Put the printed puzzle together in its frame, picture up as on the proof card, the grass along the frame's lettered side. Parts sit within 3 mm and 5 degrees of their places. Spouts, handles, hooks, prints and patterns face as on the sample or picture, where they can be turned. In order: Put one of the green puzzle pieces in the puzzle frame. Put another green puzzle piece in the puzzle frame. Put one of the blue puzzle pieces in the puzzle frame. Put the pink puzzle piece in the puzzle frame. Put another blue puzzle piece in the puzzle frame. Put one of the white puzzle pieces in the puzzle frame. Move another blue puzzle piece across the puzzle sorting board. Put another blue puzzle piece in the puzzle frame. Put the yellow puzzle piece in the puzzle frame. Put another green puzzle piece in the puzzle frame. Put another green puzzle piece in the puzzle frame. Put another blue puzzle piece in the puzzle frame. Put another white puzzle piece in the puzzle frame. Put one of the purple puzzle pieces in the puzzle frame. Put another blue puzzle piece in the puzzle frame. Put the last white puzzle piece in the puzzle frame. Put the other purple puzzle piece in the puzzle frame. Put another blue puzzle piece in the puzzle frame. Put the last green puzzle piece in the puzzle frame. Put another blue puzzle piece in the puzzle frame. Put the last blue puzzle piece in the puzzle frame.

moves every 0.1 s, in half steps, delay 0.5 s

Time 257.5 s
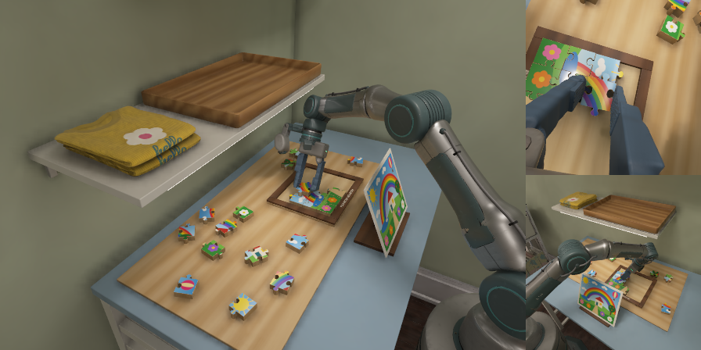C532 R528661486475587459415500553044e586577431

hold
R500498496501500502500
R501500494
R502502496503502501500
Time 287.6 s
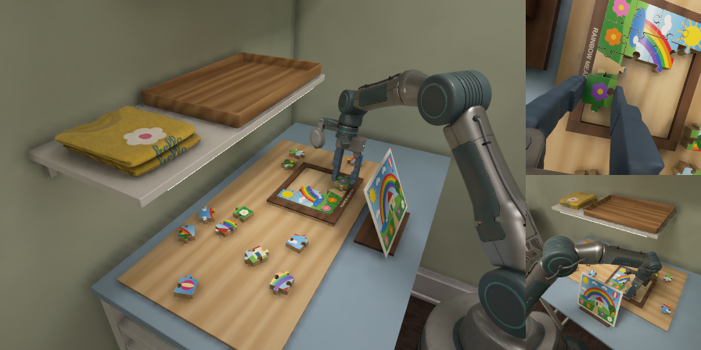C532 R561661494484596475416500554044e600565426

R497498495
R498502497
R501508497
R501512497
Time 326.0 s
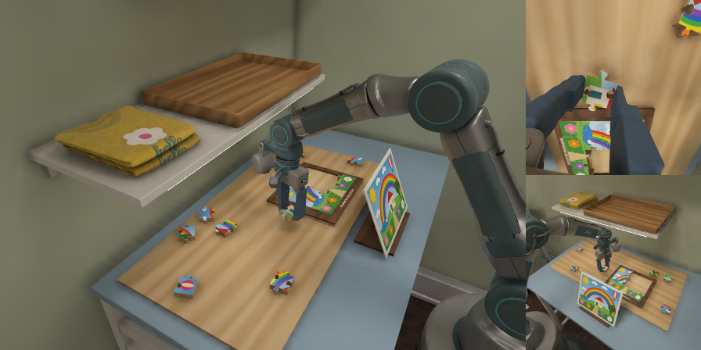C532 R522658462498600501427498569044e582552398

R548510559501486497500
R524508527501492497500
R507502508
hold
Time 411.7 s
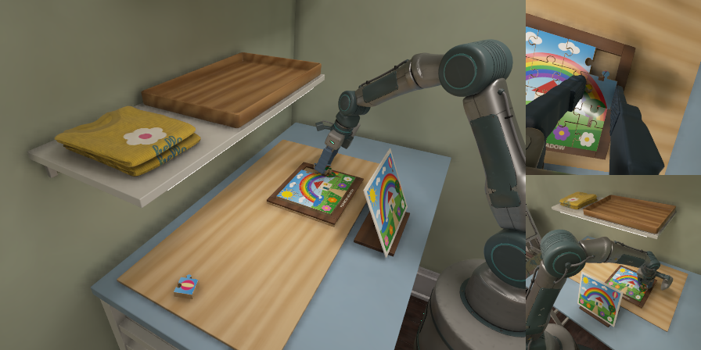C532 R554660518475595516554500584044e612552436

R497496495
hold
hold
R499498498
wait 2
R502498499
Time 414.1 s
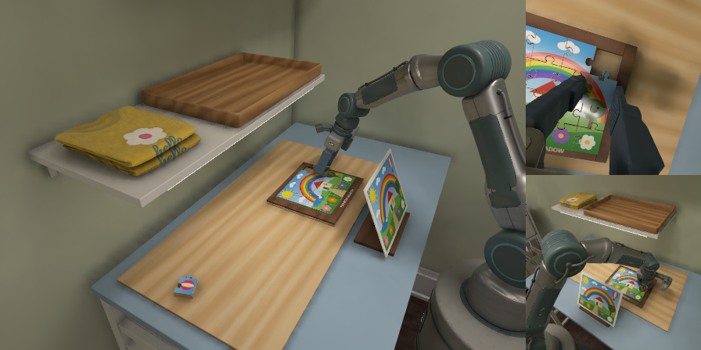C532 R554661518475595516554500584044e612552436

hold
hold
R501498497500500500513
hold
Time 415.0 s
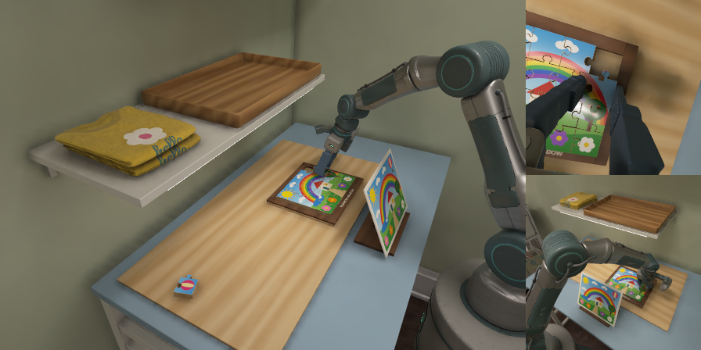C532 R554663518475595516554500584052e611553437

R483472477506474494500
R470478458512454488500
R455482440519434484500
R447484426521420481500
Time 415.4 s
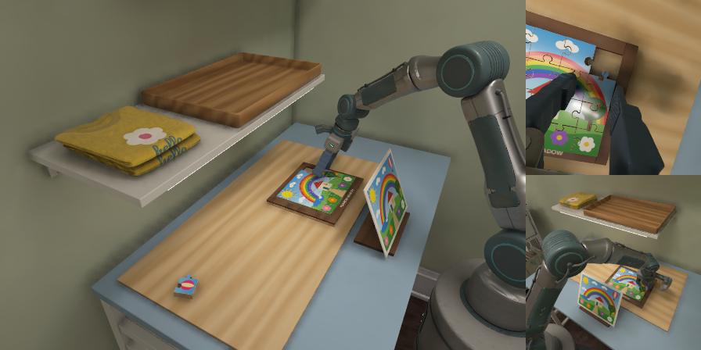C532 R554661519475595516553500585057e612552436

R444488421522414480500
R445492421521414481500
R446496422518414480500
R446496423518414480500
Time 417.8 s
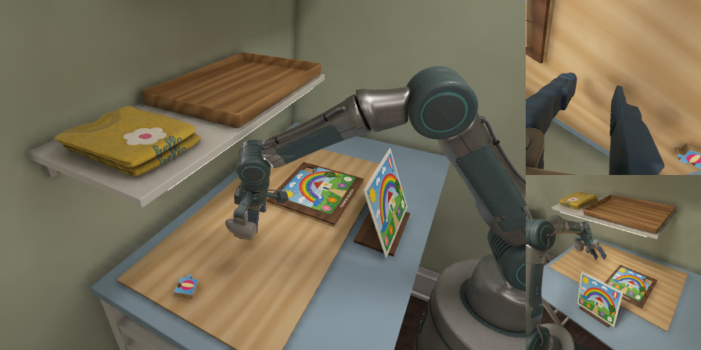C532 R487660429497597525493525403057e576558398

R443500420502416471500
R443498419501416473500
R447496421501418472500
R455494434499430474500
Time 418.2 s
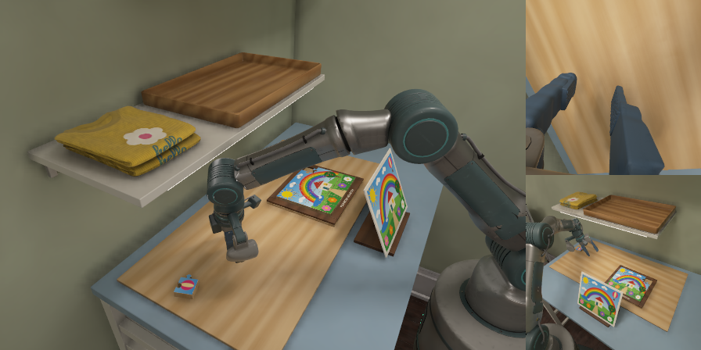C532 R477661414500596527548524416057e566567390

R469494453499452483500
R484494476499474492500
R496494491500490498500
hold
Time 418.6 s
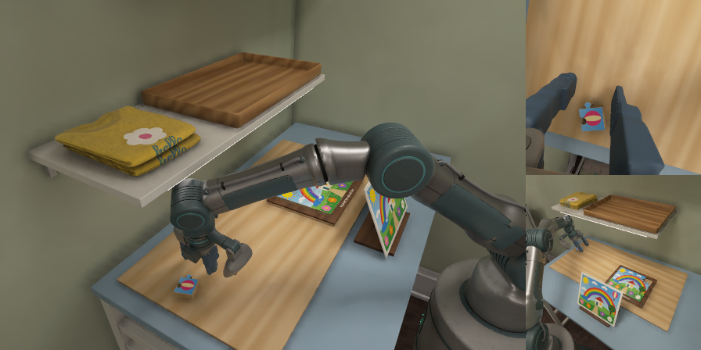C532 R464661397504596528591509459057e556581382

hold
hold
hold
hold
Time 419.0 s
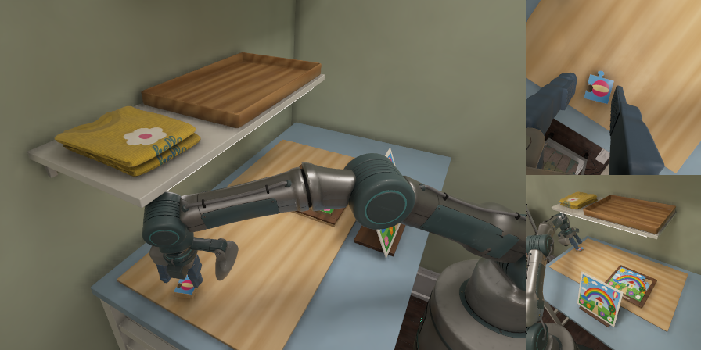C532 R460660390505596529598500482057e551590378

R504496501
R505496503
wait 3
R504508499
R504518499
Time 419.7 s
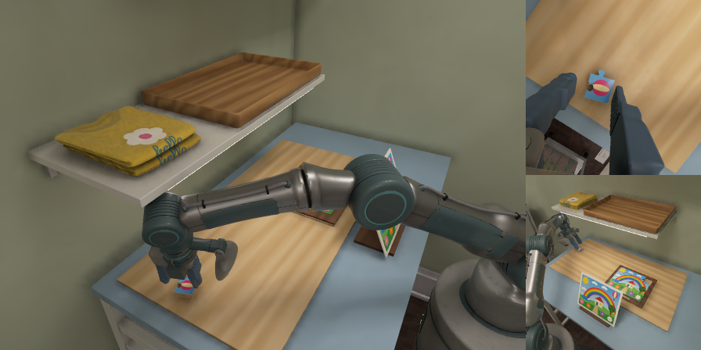C532 R460660391505596529598500482057e551589379

R504524499
R504524499
R504518499
R502510500
R502502500
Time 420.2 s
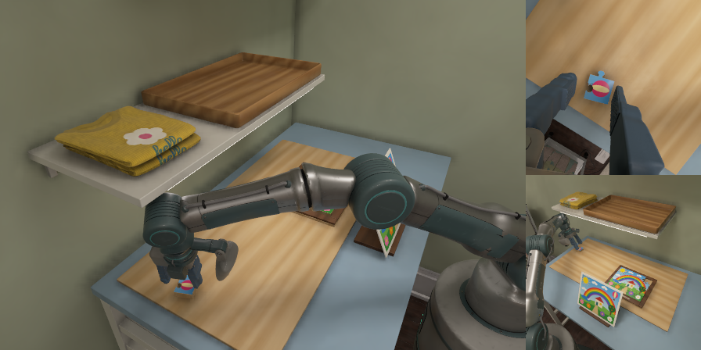C532 R460662391505596529598500482057e551589379

hold
hold
R504496501500500500460
R504498501500500500460
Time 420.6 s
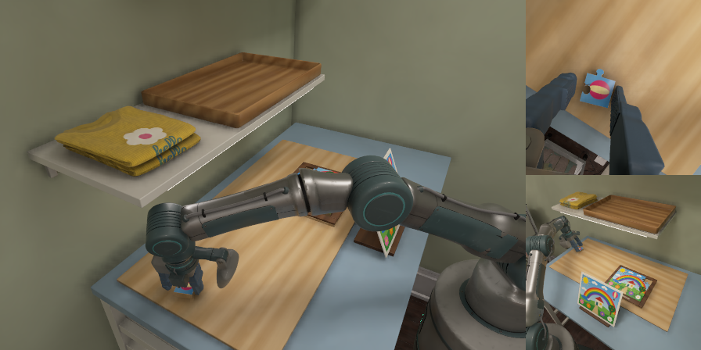C532 R460667391505596529598500482057e550590379

R504498501500500500460
hold
R502496500500500500460
R502496500500500500490
R502496500500500500490
R504488499500500500490
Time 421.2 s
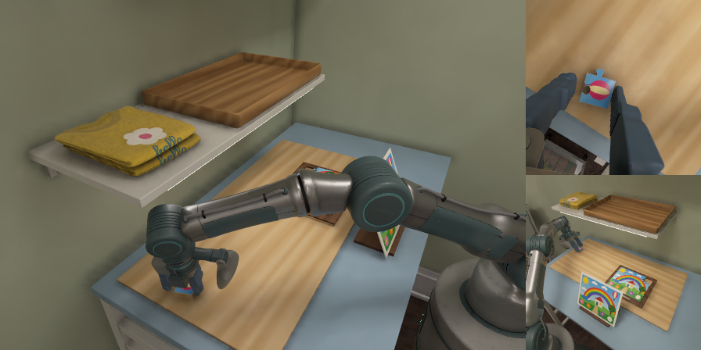C532 R460667391505596529598500482053e550590379

R504478499
R504466499500500502500
R504462501500502502500
R514470512503508506500
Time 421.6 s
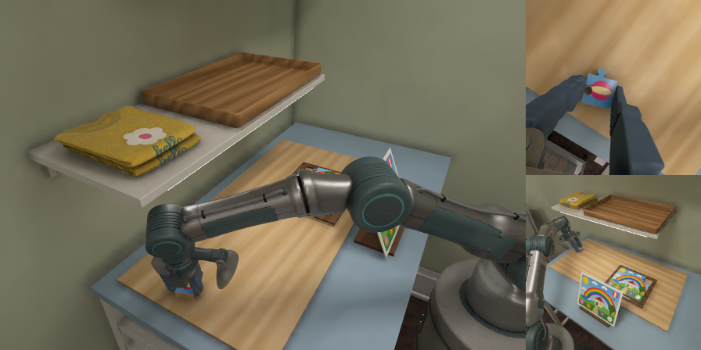C532 R460667391506596529598500482044e550591379

R527486525504518511500
R544492546503534522500
R558490563497548530500
R571488581491562535500
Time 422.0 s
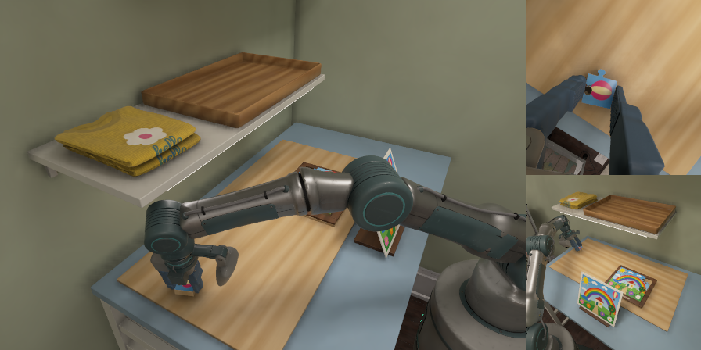C532 R460662391505596529598501481044e551589379

R579488590484572536500
R581486595478576536500
R582486596475578535500
R583486594471578531500
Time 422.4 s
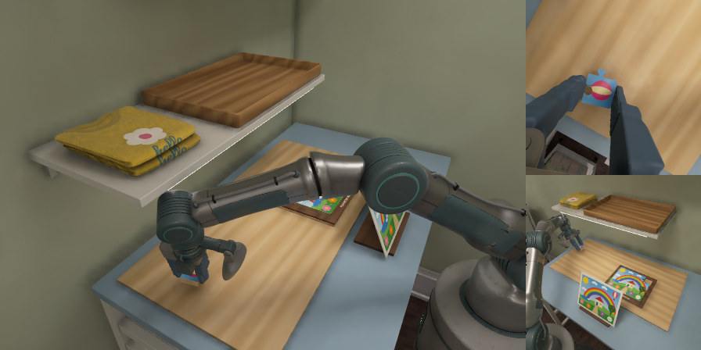C532 R466660398500595530593512465044e561574383

R580484594467578529500
R578484594464578526500
R577484595461578520500
R575486596458578517500
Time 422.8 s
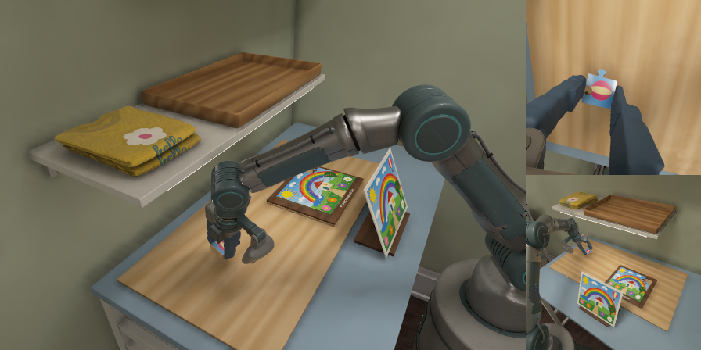C532 R481658416488597522558525422044e578556394

R574486597456578514500
R571488598456576507500
R570488598454576503500
R566492603453576499500
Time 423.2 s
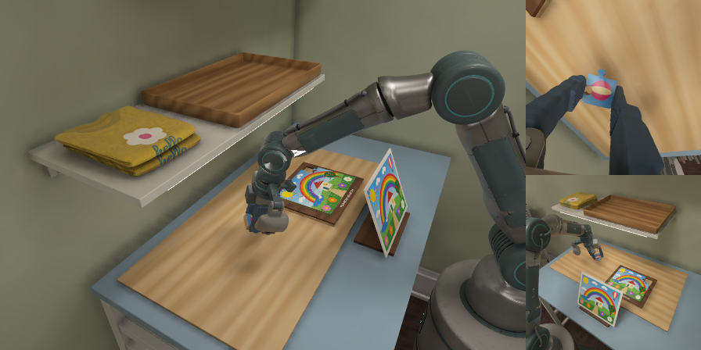C532 R499656438475597506495505400044e593548404

R564492605455574495500
R561496608456574489500
R558498610456574482500
R554502615458572477500
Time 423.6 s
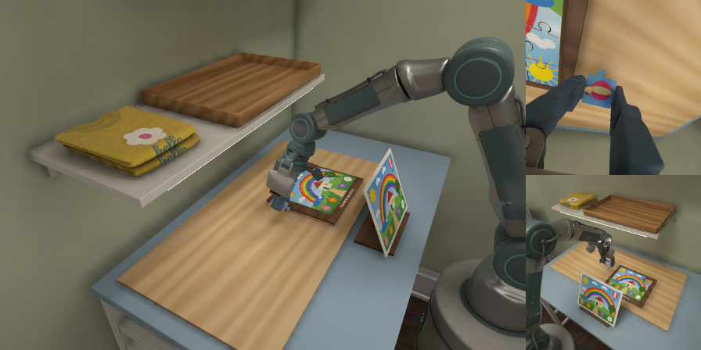C532 R514653459468594490444473422044e602547415

R549504616462572474500
R543508619468570469500
R535512618474568466500
R523516608485558465500
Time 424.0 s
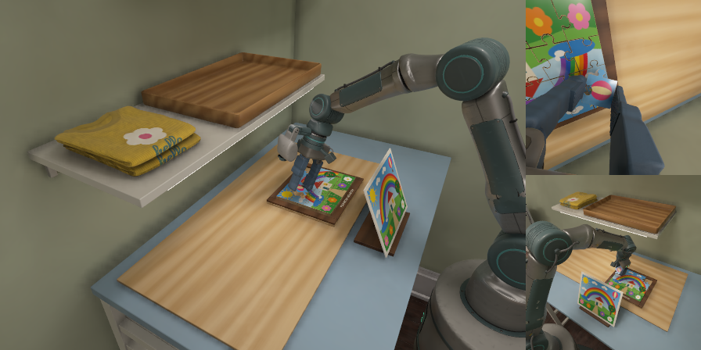C532 R527653481465591478412460474044e604552430

R513518593494546466500
R501516566500530472500
R493514541504516480500
R493504516506506490500
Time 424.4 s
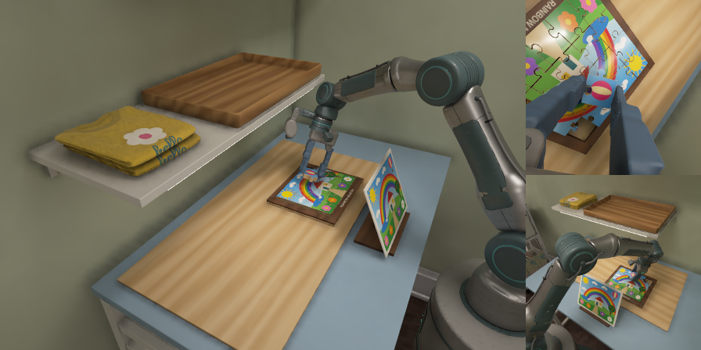C532 R536654506471591471407480529044e602565448

R497498502
hold
hold
hold
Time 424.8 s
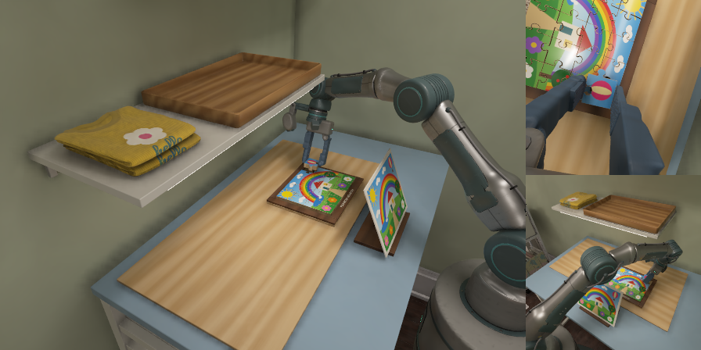C532 R538658521482595473414498551044e597580458

hold
R500498496
R499498494
R497498495
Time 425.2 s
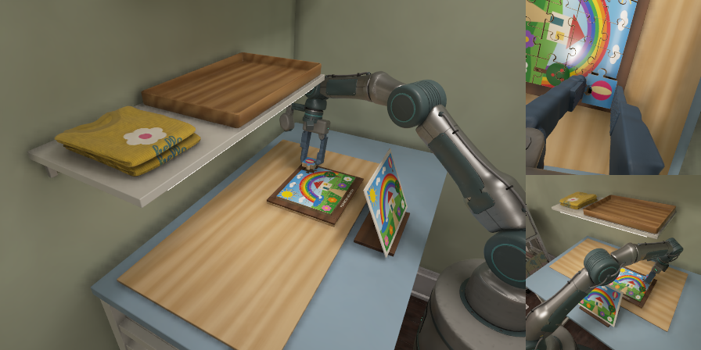C532 R537658523485596475415500553044e596580458

hold
R501498497
hold
R501500497
R500508496500502500500
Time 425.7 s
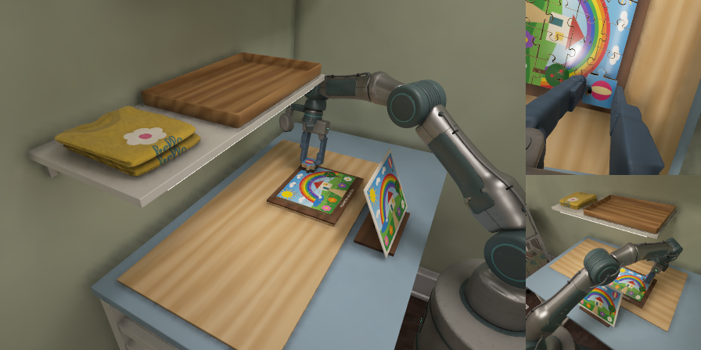C532 R537659522484596475415500552044e596580458

R500514496
R500512496
hold
R502500496
hold
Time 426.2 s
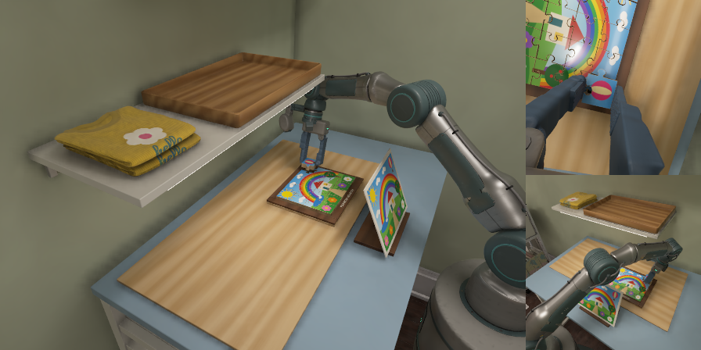C532 R537659522484596475415500552044e596580458

R502498499
R498496501
R497498499
R498498497
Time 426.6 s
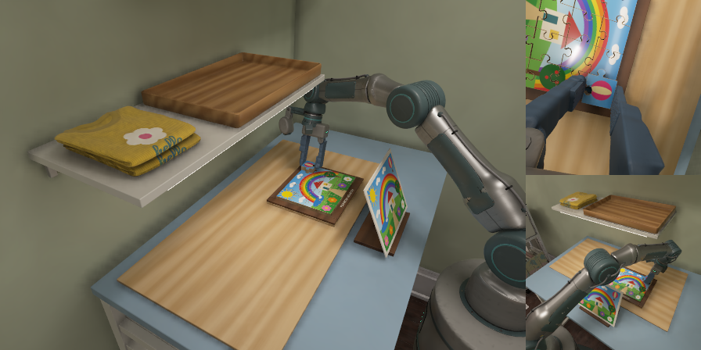C532 R537662522484596475415500553044e596580458

R500498496
R501498494
hold
R502498496
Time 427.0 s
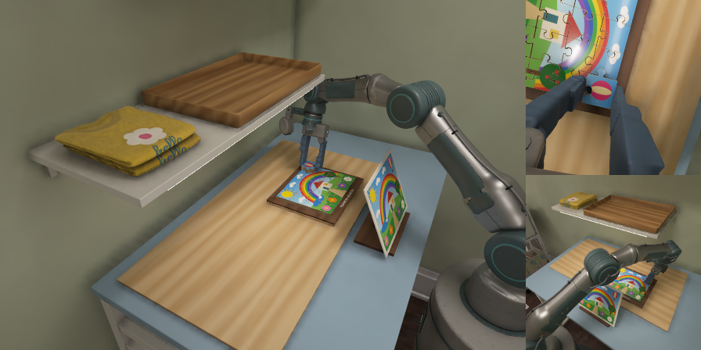C532 R536662522484596475415500553044e595581459

R502504499
R502506499
hold
hold
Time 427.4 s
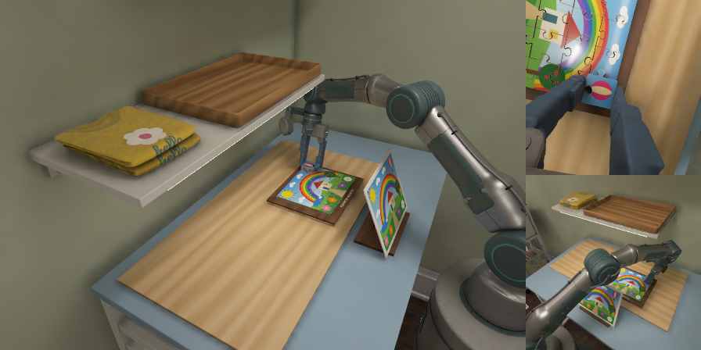C532 R536662522484596475415500553044e596580458

hold
hold
R499498498500500500516
hold
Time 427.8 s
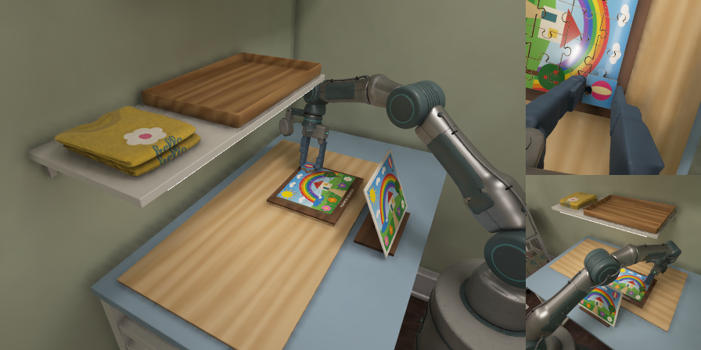C532 R537663522484596475415500553044e596581459

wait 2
R501496497
R501486497
R501474494
R517470485502500499500
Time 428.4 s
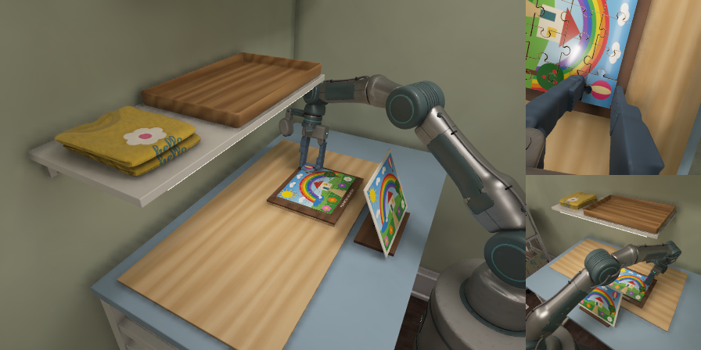C532 R536663522484596475415500553060e595581459

R538476469505500497500
R568472450508500495500
R592464433512500493500
R607460426512500493500
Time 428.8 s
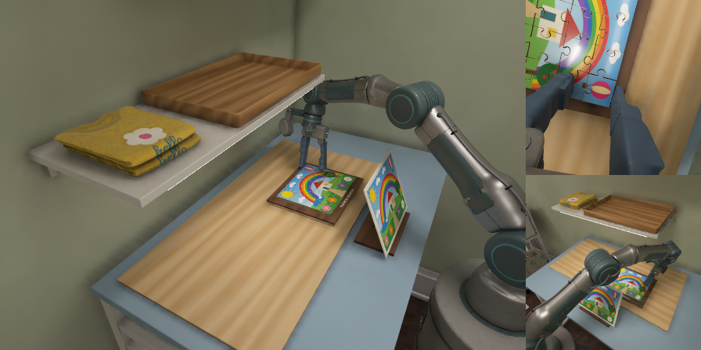C532 R536662522484596475415500553060e596580458

R609460425512500493500
R585470440509500492500
R553480460506500494500
R524492482
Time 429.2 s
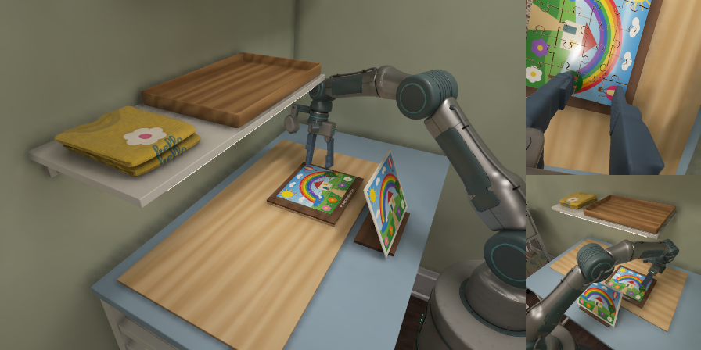C532 R546656515487597479415500553060e604564447

hold
hold
hold
hold
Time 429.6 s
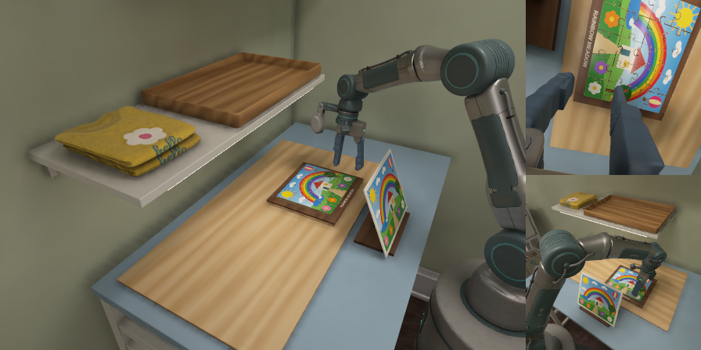C532 R566649500491599488416499553060e615549432

hold
hold
hold
hold
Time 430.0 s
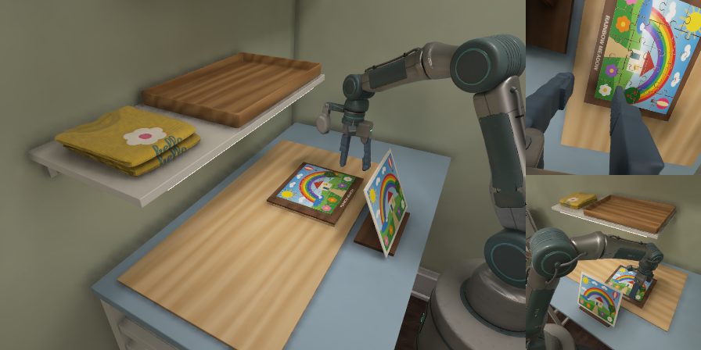C532 R567649500492599487415500553060e615549432

hold
hold
hold
hold
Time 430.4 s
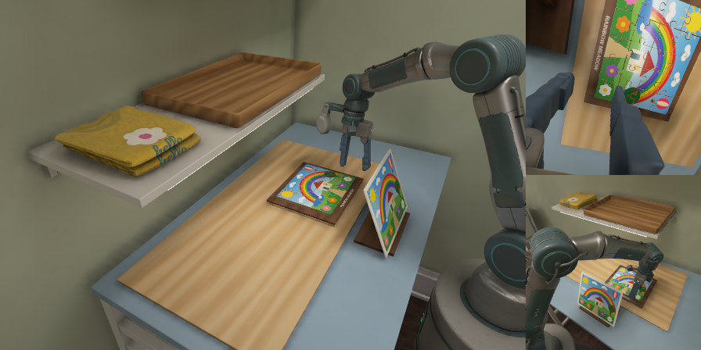C532 R567649500492599487415500553060e615549432

hold
hold
hold
hold
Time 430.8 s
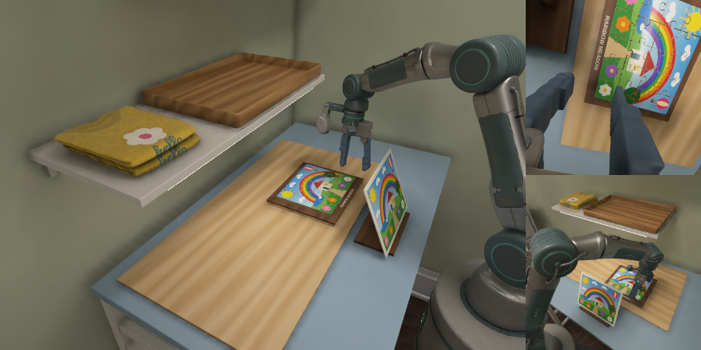C532 R567649500492599487415500553060e615549432

done
